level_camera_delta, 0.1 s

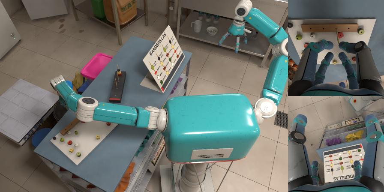R 457 877 1063, 0 100 0, -100 0 -3, 126, tips 0 -73 123, 72 0 123, 0 72 123, -72 0 123. L -504 1135 846, 1 100 1, -10 -1 100, 20, tips 0 17 123, 16 0 123, 0 -17 123, -17 0 123. Base. Camera 1313, -4 78 62, 100 5 0

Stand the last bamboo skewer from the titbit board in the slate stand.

R500500500 L503510501500500500499t500500500i499500500m500500500r500500500 B500500500
